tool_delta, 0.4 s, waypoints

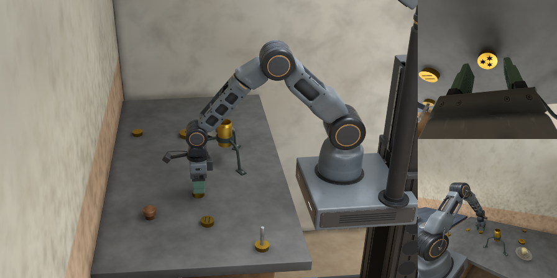R -62 1023 1517, -1 100 0, -7 0 100, 60. Base. Camera 1069, -1 49 87, 100 3 0

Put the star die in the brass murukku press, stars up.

R500501524 B500500500
